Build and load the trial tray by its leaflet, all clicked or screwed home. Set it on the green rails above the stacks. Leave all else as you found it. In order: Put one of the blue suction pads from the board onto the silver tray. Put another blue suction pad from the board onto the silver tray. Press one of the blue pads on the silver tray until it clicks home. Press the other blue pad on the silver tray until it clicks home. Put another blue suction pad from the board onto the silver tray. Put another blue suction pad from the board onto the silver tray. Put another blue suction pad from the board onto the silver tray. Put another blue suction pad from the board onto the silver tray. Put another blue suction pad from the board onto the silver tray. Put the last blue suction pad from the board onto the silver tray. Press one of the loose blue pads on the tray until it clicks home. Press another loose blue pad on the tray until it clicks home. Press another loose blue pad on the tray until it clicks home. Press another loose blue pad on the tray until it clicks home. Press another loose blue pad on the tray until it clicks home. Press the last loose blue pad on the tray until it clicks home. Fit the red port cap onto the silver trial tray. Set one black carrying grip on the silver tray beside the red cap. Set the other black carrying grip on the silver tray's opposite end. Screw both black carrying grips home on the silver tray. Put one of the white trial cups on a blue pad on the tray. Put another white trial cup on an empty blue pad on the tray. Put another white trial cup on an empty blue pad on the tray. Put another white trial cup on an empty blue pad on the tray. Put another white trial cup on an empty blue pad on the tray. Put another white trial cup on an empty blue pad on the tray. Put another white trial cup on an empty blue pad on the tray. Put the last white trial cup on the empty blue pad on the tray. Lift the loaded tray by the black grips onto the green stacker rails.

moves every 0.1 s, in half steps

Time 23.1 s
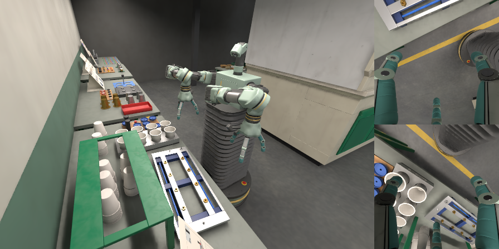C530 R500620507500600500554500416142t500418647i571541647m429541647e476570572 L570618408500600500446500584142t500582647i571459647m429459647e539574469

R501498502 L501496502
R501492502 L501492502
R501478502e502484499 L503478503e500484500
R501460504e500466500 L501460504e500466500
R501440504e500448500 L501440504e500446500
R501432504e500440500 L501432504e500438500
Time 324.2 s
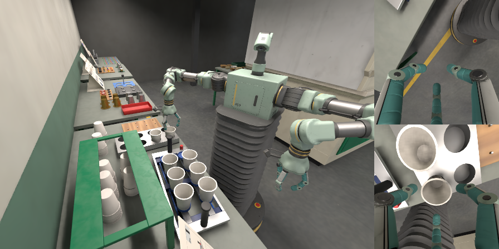C530 R474642503500600500542500591087t500449646i545526646m455526647e477575573 L598628368500600500495500600048t500532646i527484647m472484647e667556367

hold
hold
R502498499
hold
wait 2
R504522502
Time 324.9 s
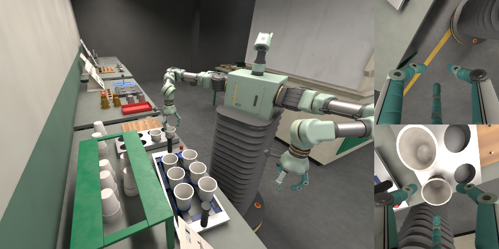C530 R474642503500600500542500591087t500449646i545526646m455526647e477575572 L598628368500600500495500600048t500532646i527484647m472484647e667556367

R506546501
R506564501
R503564500t500505501i496498501m504498500
R500550500t500512501i489494501m510494500
R501534502t500512500i489494500m510494500
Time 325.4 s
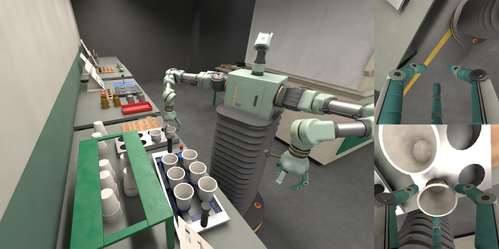C530 R475653502500600501542499591080t500453647i542524647m458524647e476578571 L598628368500600500495500600048t500532646i527484647m472484647e667556367

R501516502t500512500i490494500m510494500
Rt500506500i495497500m509495500
Rt500502500i499499500m501500500
Rt500502499i496498499m503499499
hold
Rm503498499
Ri497498499
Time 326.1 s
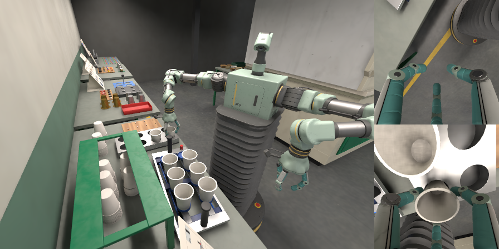C530 R475655502500600500542500591062t500462646i534520647m465520647e476578570 L598628368500600500495500600048t500532646i527484647m472484647e667556367

hold
R503490500
R501476502
R501454502
R501428502
R507408487
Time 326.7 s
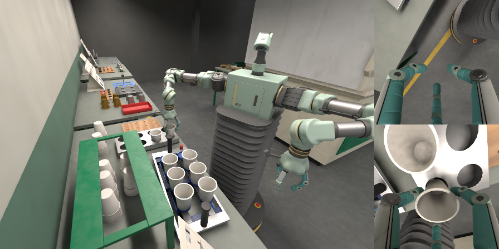C530 R475648502500600500542500591062t500462646i534520646m465520647e477577571 L598628368500600500495500600048t500532646i527484647m472484647e667556367

R517400463
R529400438
R534406418e451494411
R540408406e446488392
R542412402
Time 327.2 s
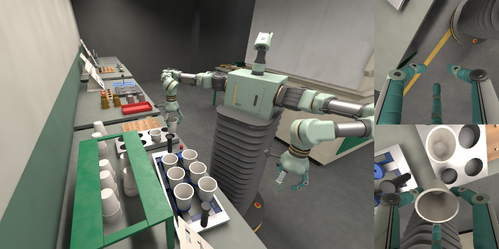C530 R479631491500600500542500591061t500462646i534520646m466520647e471575560 L598628368500600500495500600048t500532646i527484647m472484647e667556367

R545416400
R547422395
R549436391
R551458385
R553486380
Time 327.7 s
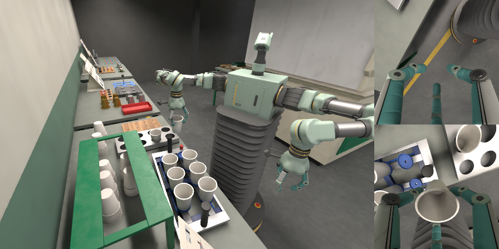C530 R489616467500600501542500591061t500462646i533520646m466520647e463571533 L598628368500600500495500600048t500532646i527484647m472484647e667556367

R551514379
R549534389
R543542404
R533534430
R520520461
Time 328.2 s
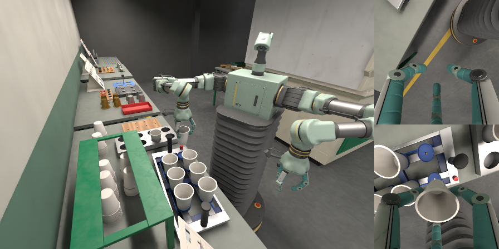C530 R498622446500600501542499591061t500462646i533520646m466520647e463574508 L598628368500600500495500600048t500532646i527484647m472484647e668556367

R509508485
hold
hold
R500498503
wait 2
R500498503
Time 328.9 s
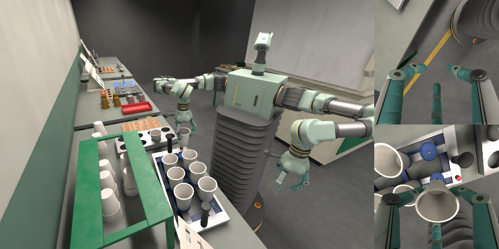C530 R498623445500600500542500591061t500462646i533520646m466520647e464575505 L598628368500600500495500600048t500532646i527484647m472484647e668556367

hold
R498498504
hold
hold
hold
R503528503
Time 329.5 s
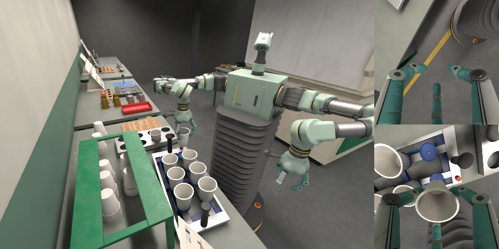C530 R498623445500600500542500591061t500462646i533520646m466520647e464575506 L598628368500600500495500600048t500532646i527484647m472484647e668556367

R503560503
R504586505
R503590503
R503572503
R500552503
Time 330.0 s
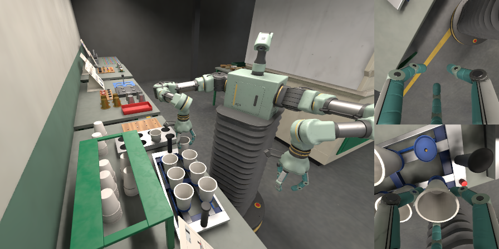C530 R498639446500600501542499591061t500462646i533520646m466520647e464584506 L598628368500600500495500600048t500532646i527484647m472484647e668556367

R500534503
R500526503
R503518503
Rt500501500i498499500m501498500
Ri499500500m500499500
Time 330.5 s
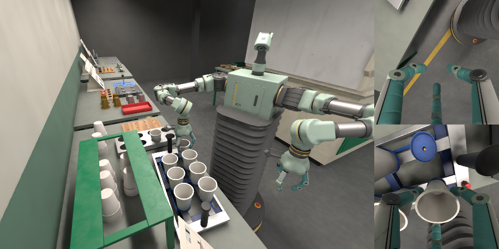C530 R498643446500600501542499591061t500463646i533519646m466519647e465588507 L598628368500600500495500600048t500532646i527484647m472484647e668556367

Rt500499500i501501500m499501500
Rt500497500i502501500m498502500
Rt500496500i503502500m497503500
Rt500495500i504502500m496503500
Rt500488500i510506500m490506500
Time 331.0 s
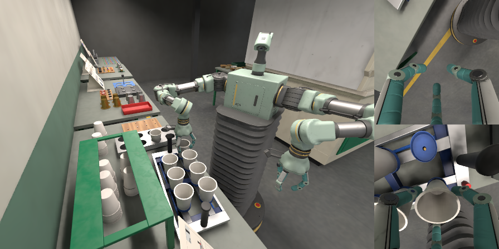C530 R499643446500600500542500591069t500458646i537521646m462522647e465588507 L598628368500600500495500600048t500532646i527484647m472484647e668556367

Ri509505500m492505500
hold
Rm498501500
hold
hold
R500470503
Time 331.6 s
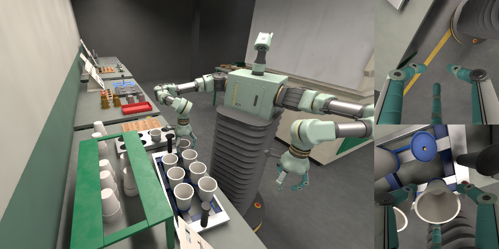C530 R499643446500600500542500591087t500448646i545526646m455526647e465588507 L598628368500600500495500600048t500532646i527484647m472484647e668556367

R500440503
R497410505
R490400513
R466418535
R441444561
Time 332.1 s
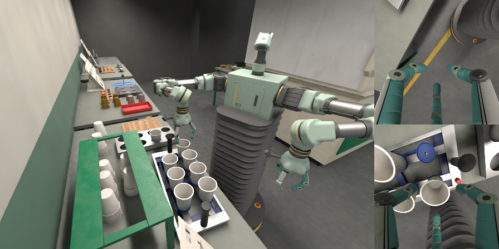C530 R497629447500600500542500591087t500448646i545526646m455526647e463578508 L598628368500600500495500600048t500532646i527484647m472484647e668556367

R418472584500500500500
R407488595
R405496599
R405504599
R406512597
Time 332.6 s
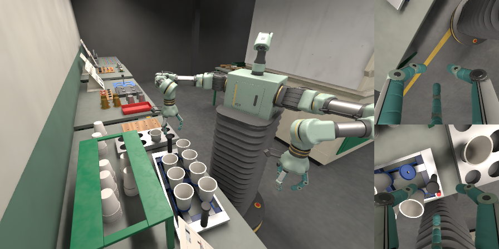C530 R477626466500600500542500591087t500448646i545526646m455526647e463574532 L598628368500600500495500600048t500532646i527484647m472484647e668556367

R406520597
R407530595
R409536594
R412542592
R417546585
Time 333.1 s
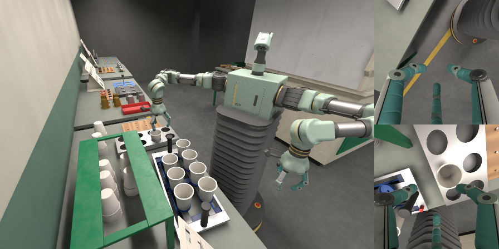C530 R459633485500600500542500591087t500448646i545526646m455526647e468575553 L598628368500600500495500600048t500532646i527484647m472484647e668556367

R439554565
R463558540
R485544517
R497524505
R501506502
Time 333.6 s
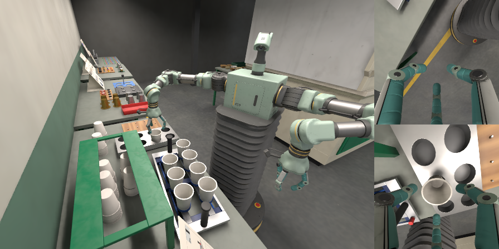C530 R452642491500600500542500591087t500448646i545526646m455526647e470577559 L598628368500600500495500600048t500532646i527484647m472484647e668556367

hold
hold
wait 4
R504498499
hold
hold
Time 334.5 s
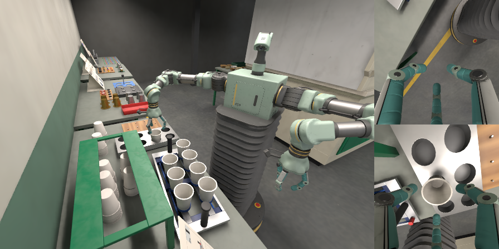C530 R452642491500600500542500591087t500448646i545526646m455526647e470577559 L598628368500600500495500600048t500532646i527484647m472484647e668556367

hold
hold
R501522502
R501546502
R501564502
R501564502t500504500i496498500m504498500
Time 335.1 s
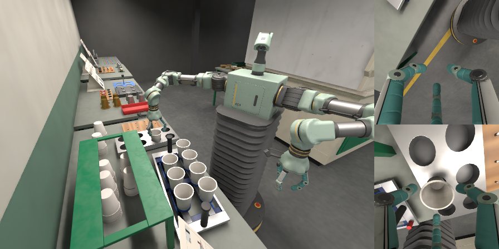C530 R452648491500600500542500591087t500448646i545526646m455526647e470579559 L598628368500600500495500600048t500532646i527484647m472484647e668556367

R501550502t500512500i489494500m510494500
R501532502t500512500m510494500
R503516500t500512500i490494500m510494500
Rt500501500i499499500m502499500
Rt500501500i498498500m503499500
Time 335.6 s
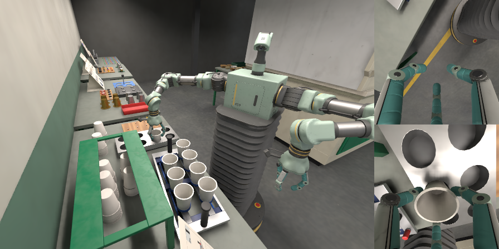C530 R452655491500600500542500591063t500461647i535520647m465520647e470581558 L598628368500600500495500600048t500532646i527484647m472484647e668556367

Rm502499499
Rt500503499i496498499m504498499
hold
hold
R501482502t500502500
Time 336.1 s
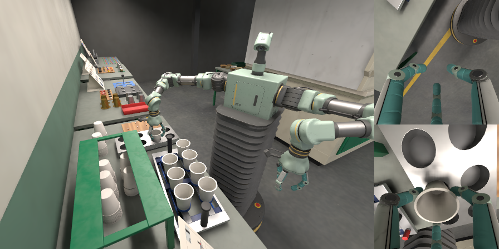C530 R452655491500600500542500591062t500462646i534519646m466520646e470581558 L598628368500600500495500600048t500532646i527484647m472484647e668556367

R501462502
R500432500
R501412494500502500500
R495410463500506500500
R491422425500512500500
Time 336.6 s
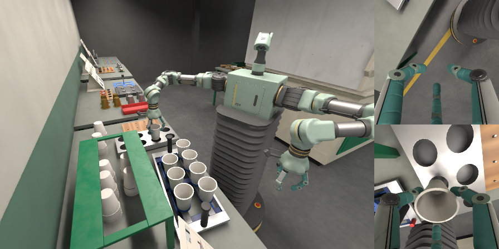C530 R452642489500600500543500590062t500462646i534520646m466520646e470578558 L598628368500600500495500600048t500532646i527484647m472484647e668556367

R492438388500516500500
R499446368500518500500
R514450361500518500500
R528452362500518500500
R548454369500516500500
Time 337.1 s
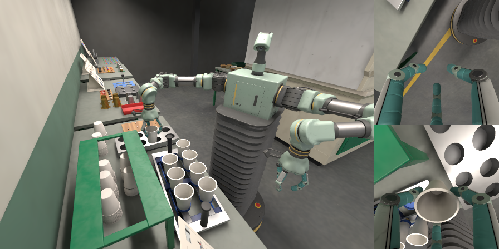C530 R452633465500600500553500585062t500462646i534520646m466520646e463577535 L598628368500600500495500600048t500532646i527484647m472484647e667556367

R563458374498516501500
R579460382498516501500
R590464392498518501500
R591468409500516500500
R585472427500514500500
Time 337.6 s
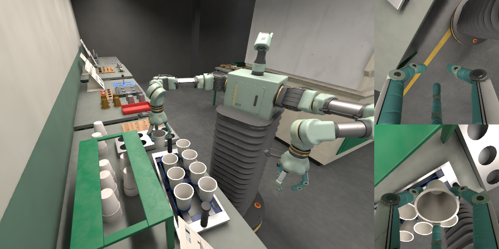C530 R469625440500600500563500577061t500462646i534519646m466520646e463575512 L598628368500600500495500600048t500532646i527484647m472484647e668556367

R560480457
hold
hold
hold
hold
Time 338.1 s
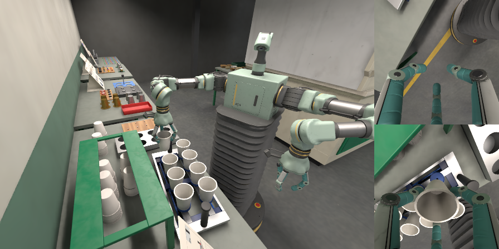C530 R474623436500600500566500575061t500462646i534519646m466520646e464574505 L598628368500600500495500600048t500532646i527484647m472484647e668556367

hold
R501498502
R501504502
R500530503i498498500
R501560504
R499584506
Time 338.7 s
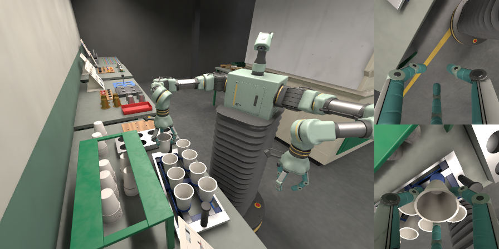C530 R474628436500600500565500576061t500462646i534519646m466520646e464576505 L598628368500600500495500600048t500532646i527484647m472484647e668556367

R499590506
R501574504
R501554504
R503536503
R501526502
